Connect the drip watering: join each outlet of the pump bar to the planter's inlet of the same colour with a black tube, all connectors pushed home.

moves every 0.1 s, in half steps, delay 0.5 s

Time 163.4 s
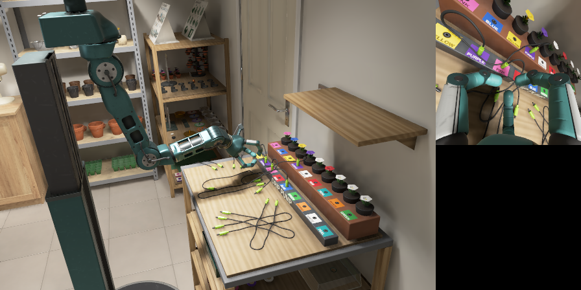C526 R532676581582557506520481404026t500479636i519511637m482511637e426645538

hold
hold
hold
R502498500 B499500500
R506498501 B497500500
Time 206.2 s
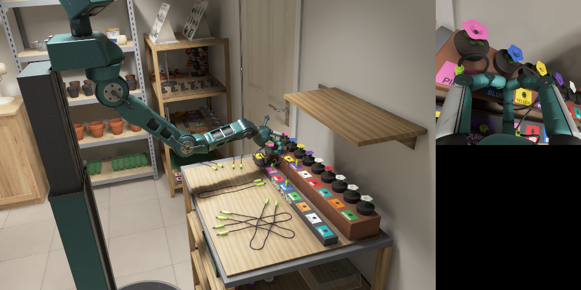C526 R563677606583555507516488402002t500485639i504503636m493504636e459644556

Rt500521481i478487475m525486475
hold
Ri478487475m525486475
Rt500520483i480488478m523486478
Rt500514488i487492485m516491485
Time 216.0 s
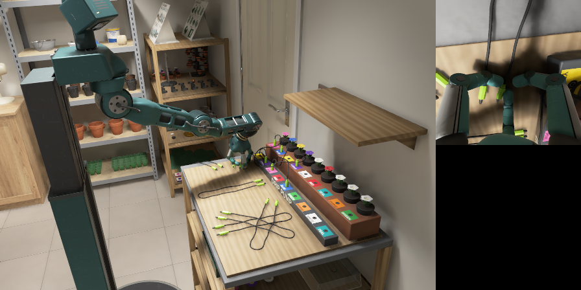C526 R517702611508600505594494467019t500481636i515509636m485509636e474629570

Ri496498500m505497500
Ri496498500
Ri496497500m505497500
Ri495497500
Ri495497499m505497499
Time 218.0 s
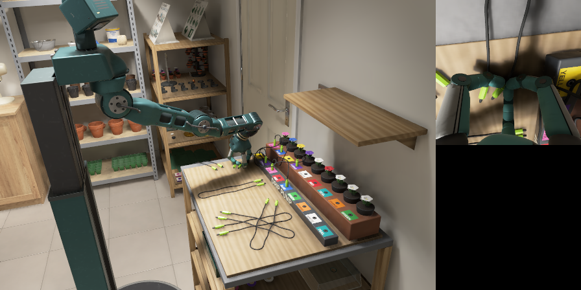C526 R518702611509599505594494466002t500484636i504502638m493504638e474629570

hold
hold
R498504502
R498498502
R500486502500502502500
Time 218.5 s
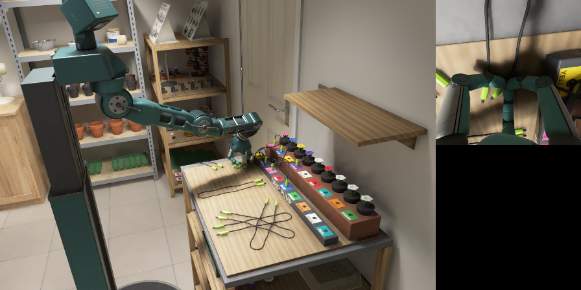C526 R518702611509599505594493466002t500485635i504502638m493504638e474629570

R502472500498506502500t500504498i490494492m511494493
R504458501494514499500t500503499i491495493m509495494
R505450503491522494500
R509446508485530485500
R510444510482536478500t500504498
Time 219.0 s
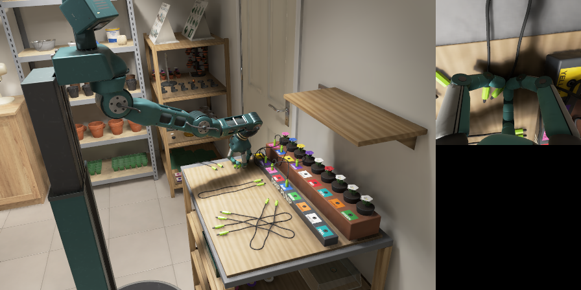C526 R518701611508600505594494466002t500485635i504502638m493504638e473630570

R510442510484542470500
R510442510489546465500m510494493
R510446510495548462500
R513452509504548460500
R514460509510546459500
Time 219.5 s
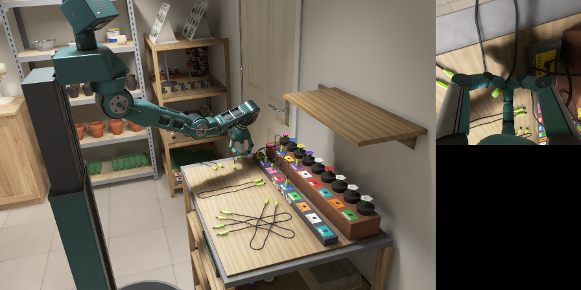C526 R520688612516599494585483450002t500485636i504502638m493504638e471633571

R517466507515542458500
R521472508519538455500
R523480507522534451500i490494491
R525488505522528449500t500505497i489493491m511493492
R530494504523522447500i488493490m512493491
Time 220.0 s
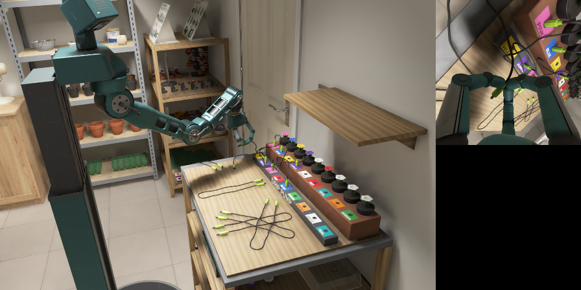C526 R524674614541589478546459421002t500485636i504502638m493504638e462640575

R532500502519514445500
R532508502515508444500
R530514502509500445500
R527518499503494445500
R518524500498488451500
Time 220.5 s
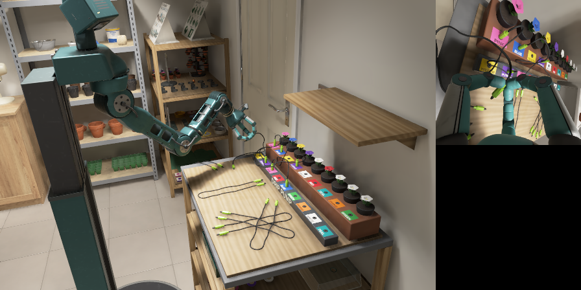C526 R530668616565572476503465406002t500485636i504502638m493504638e451651573

R512530502496486458500
R505534503495488473500i489494491m511494492
R499534504497492485500t500504498i490494492m510494493
R500526502
R500518500
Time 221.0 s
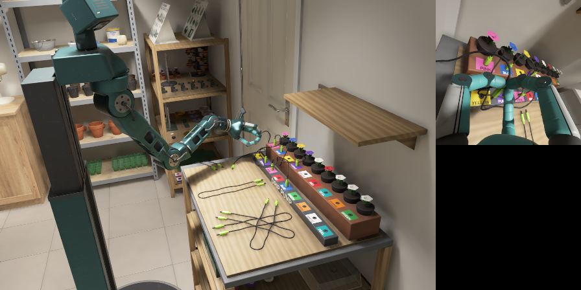C526 R539669616593530479485481403002t500485636i504502638m493504638e439662565

R500508500
R500504500
hold
hold
hold
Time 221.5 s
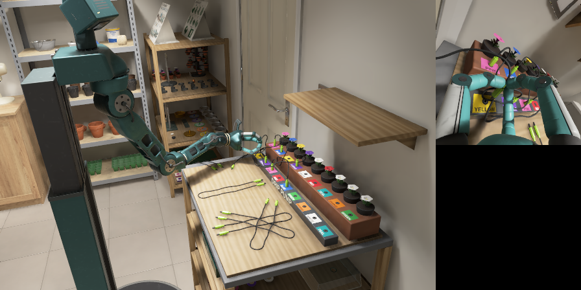C526 R540677617598513486488481403002t500485636i504502639m493504638e436666560

hold
hold
hold
hold
hold
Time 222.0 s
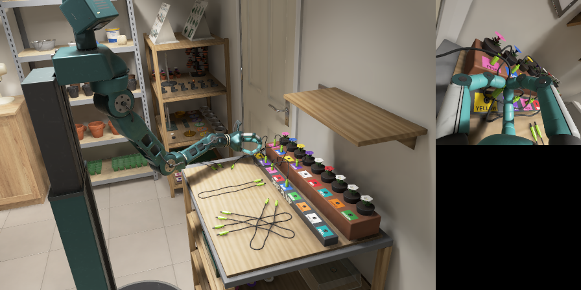C526 R540678617598513486488481403002t500485636i504502639m493504638e436665560

hold
hold
hold
hold
hold
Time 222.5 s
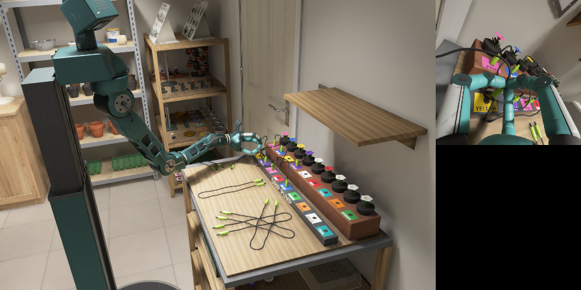C526 R540678617598513486488481403002t500485636i504502639m493504638e436665560

hold
R502508500497500495500
R502516502496500491500
R502520502496498491500
R504522503495498493500
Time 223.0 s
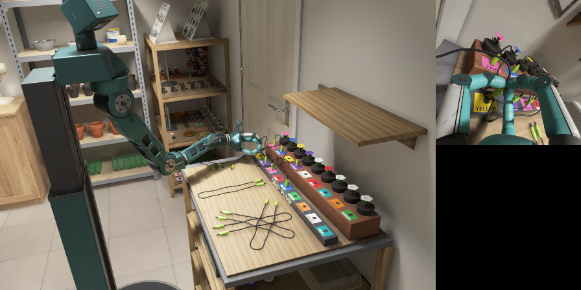C526 R540678617598513486488481403002t500485636i504502639m493504638e436665560

R507520497496498497500
R507516495
R503514496
R500510498
Rm511494492
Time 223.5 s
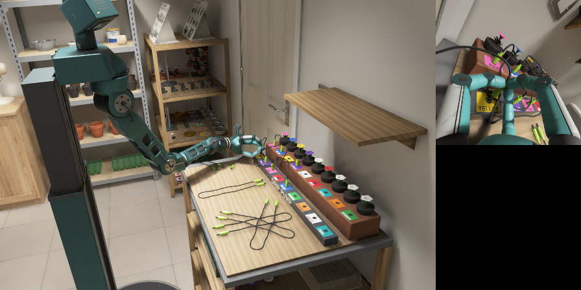C526 R541681617599507486488479403002t500485636i504502639m493504638e436665561

Rt500505497i488493490m512493491
Rt500506496
hold
hold
R498506498499502504500
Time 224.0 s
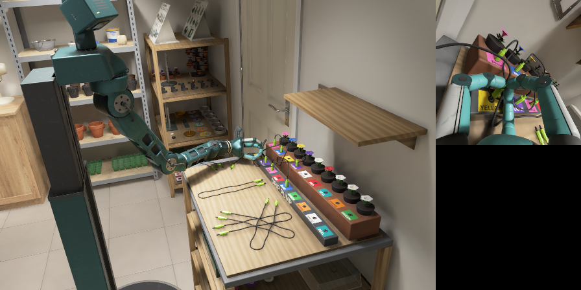C526 R542683617599505487489478403002t500485636i504502639m493504638e437665561

R497506495500502508500
R497506495503502515500t500504498i490494492m510494493
R495506495506502522500t500502499i492495493m508495494
R493506496506502530500
R492506498507502536500i492495494
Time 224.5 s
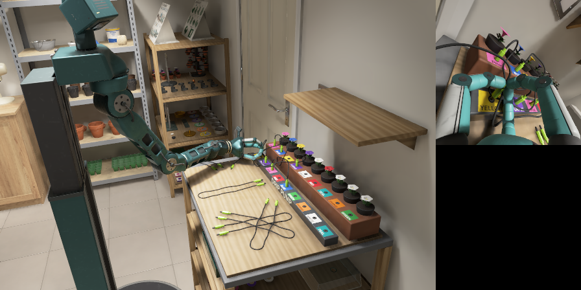C526 R542683617599506487488478403002t500485635i504502639m493504638e437665561

R494506501509500538500
R496508501510500541500t500504498i491495493m509495494
R496508501509500538500i490494492m509495493
R496510501507500534500t500505497m510494493
R496514501503500523500t500506496i489493491m511494492
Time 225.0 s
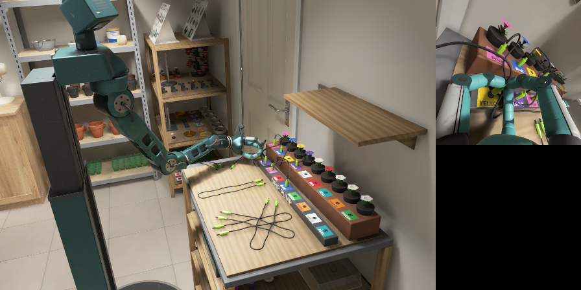C526 R541684616596524486490481402002t500484636i504502639m493504638e437665561

R496516501502500513500i488493491m512493492
Rt500507495i487493490m512493491
hold
hold
hold
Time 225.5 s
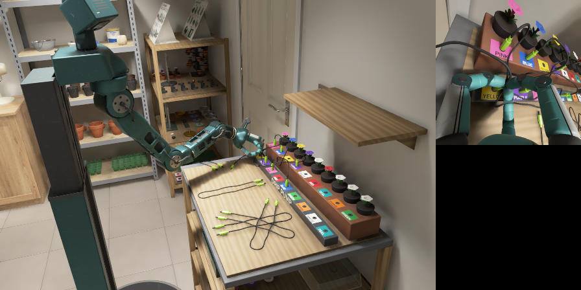C526 R540684616583554488495487401002t500484637i504502639m493504638e442662562

R494522499t500509494i485491487m515491488
R492530498i484491486
R492538498t500510493m516491487
R490544498i483490485m517490486
R490552498t500511492i483490484
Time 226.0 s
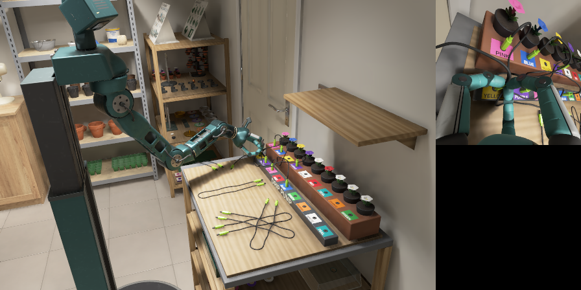C526 R540684616582556489495488401002t500484637i504502639m493504638e443661563

R490556498i482490484m518490485
Ri482489483m518489484
Rt500512492i481489483m519489484
R495548497t500513491i481489482m519489483
Ri480489481m520489482
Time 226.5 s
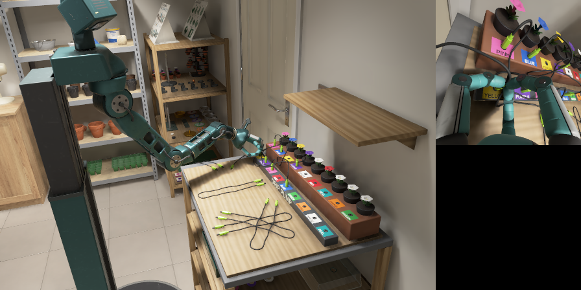C526 R540685616583554489495489401002t500485637i504502638m493504638e443662562

Rt500513490
R496540497t500514490i479488480m521488481
R498530498i479488479m521488480
R500516498t500515489i478487478m522487479
R502502498
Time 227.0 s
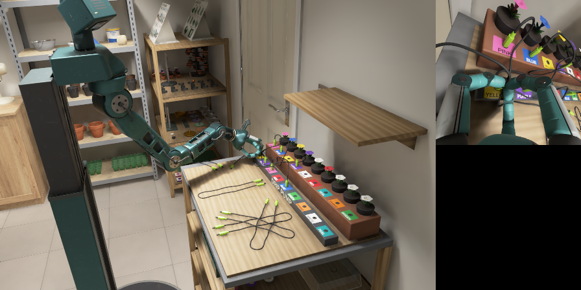C526 R539686616584554490495489401002t500485636i504502638m493504637e442662562

R504492499t500516488i477487477m523487478
R504486499i477487476m524486477
R502486498t500516487i477486475m524486476
Ri476486474m525485475
Rt500516486i476486473m526485474
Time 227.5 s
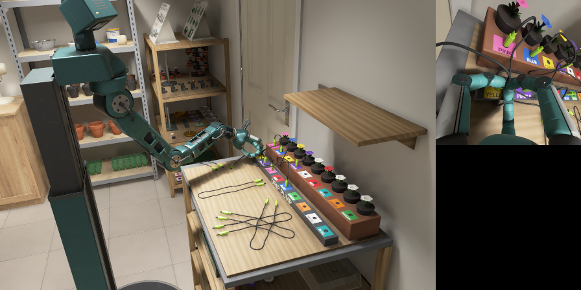C526 R539686616582556489495488401001t500485637i503502638m493504637e442662562

R500488498
hold
Rt500510491i484491482m519489482
Rt500500496i501501493m502499493
Rt500492500i514508499m490506499
Rt500491500i516509499m488507499
Rt500491501i516509501m490506502
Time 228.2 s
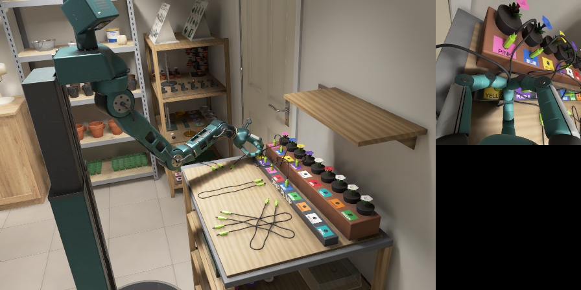C526 R540686617581557488495486401000t500488636i503502638m493504637e443661563

Rt500496501i507504501
Rt500500501i502501501
Rt500501500
Rt500501500i499499500
R496500499
R489500502
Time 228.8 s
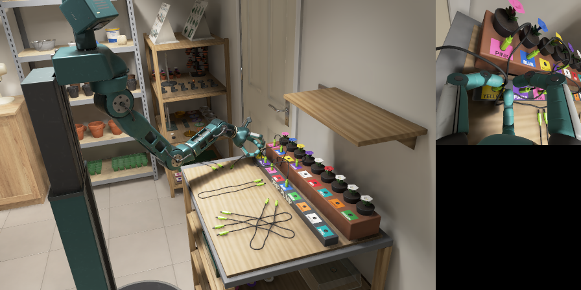C526 R540684616582557488495487401023t500479636i517510636m483510636e443661563

R481498504
R471492504
R460488506
R452482507
R452478507
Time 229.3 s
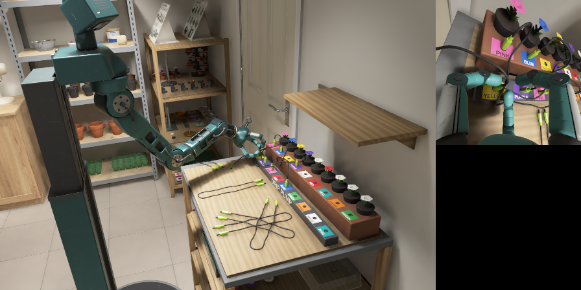C526 R540684616582557489495487401026t500478637i519511637m482510636e443661563

R464480505
R477488502
R488494500
hold
hold
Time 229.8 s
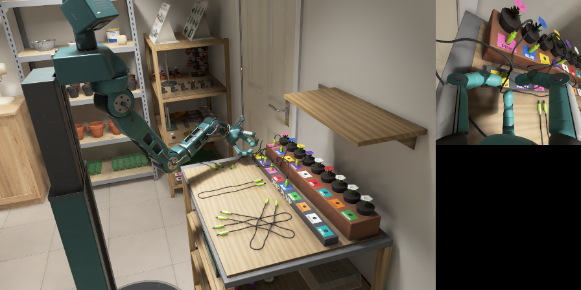C526 R531682618581557489496487401026t500478637i519511636m482510636e438664562

hold
R496502497500498510500
R489502492500498522500
R480502486496494538500
R471504482494486552500
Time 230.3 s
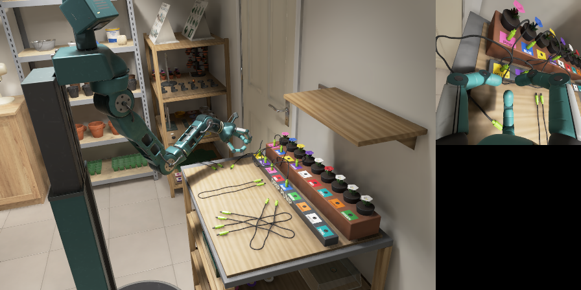C526 R525678618582557489495487401026t500478637i519511636m482510636e435665561

R468506477492478558500
R466508475490472557500
R469514473490468557500
R471518474490464557500
R473522474495464554500
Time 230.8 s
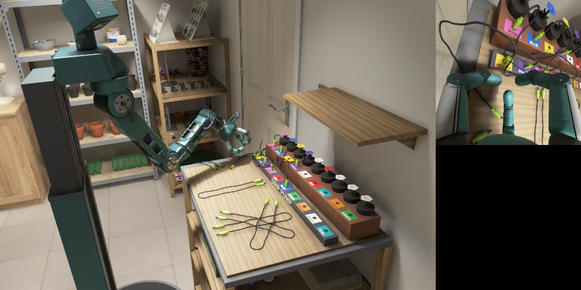C526 R521680616568573490502485401026t500478637i519511636m482510636e438664562

R474524476500468549500
R481518482502476539500
R488510487503484525500
R493506493502494513500
hold
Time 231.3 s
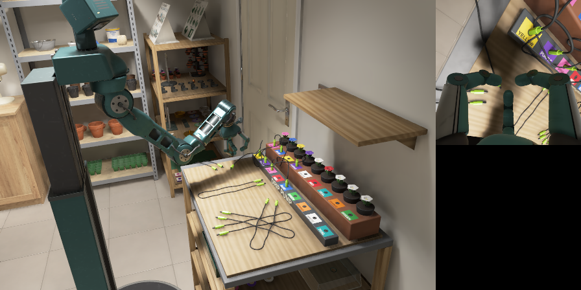C526 R511684610525597496539487409026t500478637i519511636m482510636e453655563

R500500502500500500500
hold
R500502500500498500500
R504510503498492500500
R507518507498484500500
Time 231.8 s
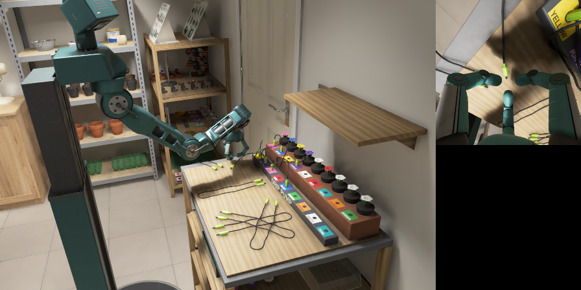C526 R507688606500600500555500416026t500478637i519511636m482510636e461650561

R509532514500470498500
R509544516500460498500
R503546515500460500500
R500538512502468500500
R499528506502482500500
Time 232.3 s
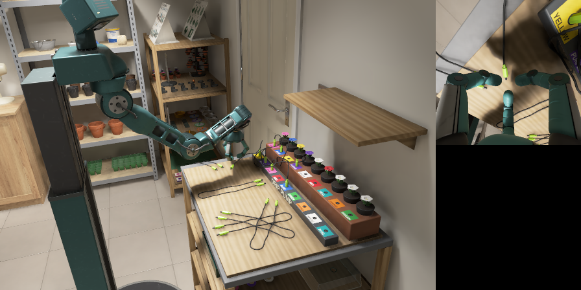C526 R507689606500600499557500418026t500478637i519511636m482510636e462649561

R500520502
R500514500
R500510500
hold
hold
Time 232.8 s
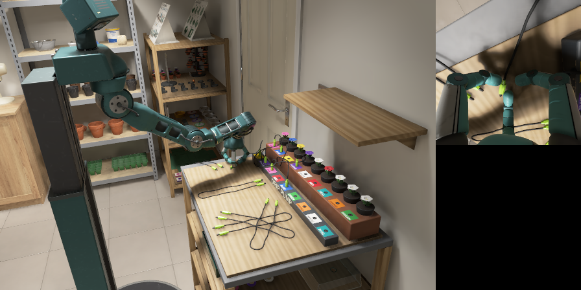C526 R508700610500600500580500441026t500478637i519511636m482510636e465643566

hold
hold
Rt500504500i496498500m504498500
hold
Rt500504500i496498500
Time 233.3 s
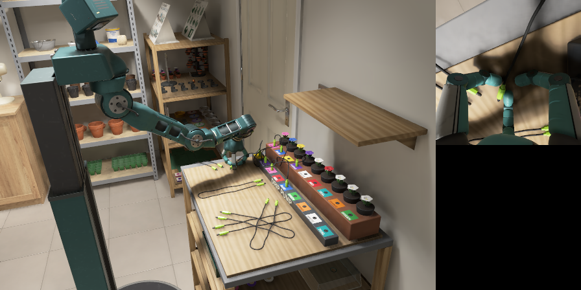C526 R508702610500600500581500442026t500479636i519511636m482510636e466642566

Rt500504500i496498500m504498500
Ri496498500m504498500
Rt500504500i496498500
Rt500498500i496498500m504498500
Ri496498500m504498500
Ri496498500m499500500
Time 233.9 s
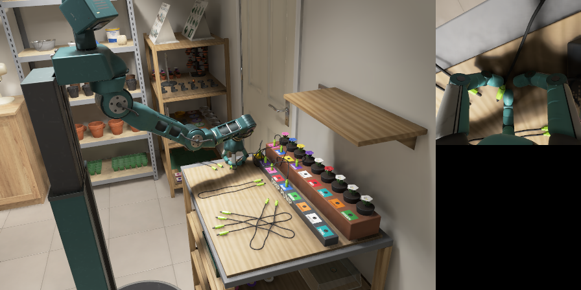C526 R508702610500600500581500442019t500482636i516509636m485509636e466642566

Ri496498500
Ri496498500
Ri496498501
Ri496498501
Rt500502500i499499499m502499500
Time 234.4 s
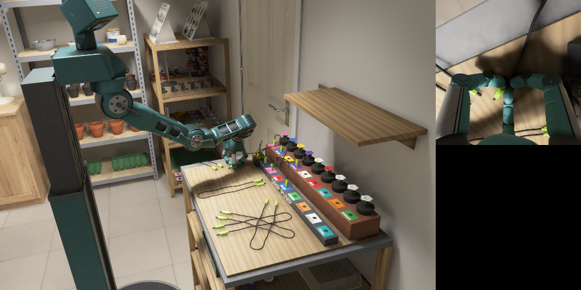C526 R508702610500600500581500441012t500484636i511506636m488507636e466642566

Rt500505498i496498496m506497497
Rt500508496i493496493m509495494
Rm508495495
Rt500505498i495497497m505497497
Rt500504499i496498498m504498498
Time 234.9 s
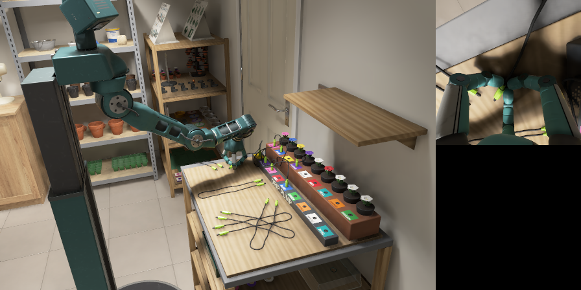C526 R509702611500600501581500441010t500482636i506503636m487507636e466642566

Ri495497497m505497497
Rt500505497i494497496m506497496
Rt500506497i493496495
R500498498m507496495
R500490498498500502500
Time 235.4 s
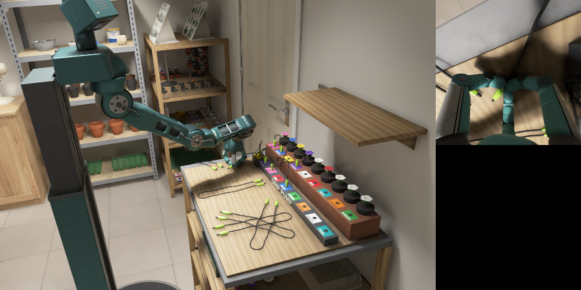C526 R508702610500600500581500441003t500486635i504502634m491505634e466642566

R502482500497500505500t500505498i494497497m505497497
R507468504494502509500t500503499i497498498m503498498
R512454502491504513500i497498499m502499499
R522438502492514509500
R538426502496526499500
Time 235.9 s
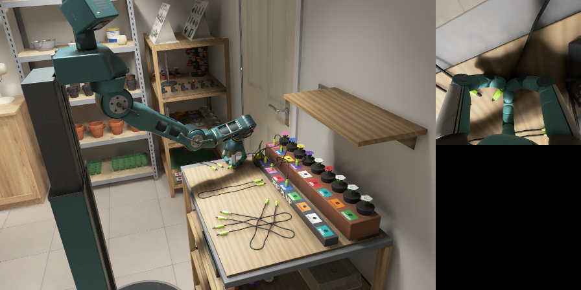C526 R508702610500600500581500441003t500486635i504502634m491505635e466642566

R553418499504534489500m503498498
R560414494513542478500
R562420488518544471500t500504498
R560428484524540464500
R561442482526536460500t500505498i495497497m504498497
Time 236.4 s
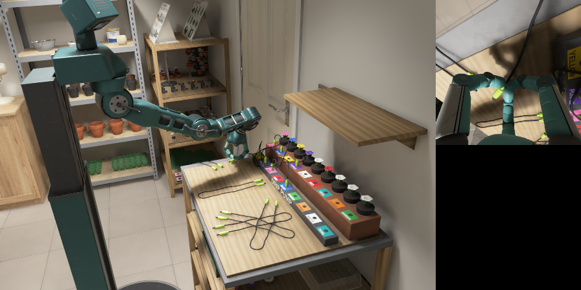C526 R511692611492600495578503437003t500486636i504502635m491505636e472632569

R559456479527532457500t500505497i495497496m505497496
R559468479528528453500t500506496i494496495m506496495
R558476477526524450500t500507496i493496494
R558482475522522449500i492495494m508496494
R559486471519522447500
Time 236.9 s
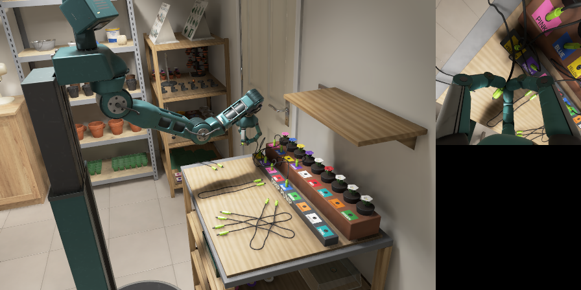C526 R527670609514599507550499413003t500486636i504502636m491505636e473636563

R559490471515520444500i493496495m507496495
R557496469510520443500i492495494m508496494
R558502467502520441500t500507496
R556508464495522442500
R550514467488520449500
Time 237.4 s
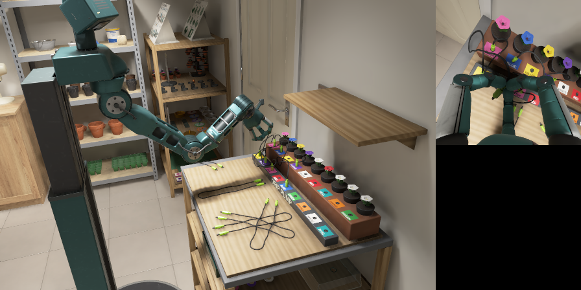C526 R543661604553582520529505404002t500486636i504502635m491505636e464650554

R540522473484518456500
R529530479486516467500
R513534486490510480500
R504530493494504491500t500506497i493496495m506496495
R500522498t500504498i496497497m504498497
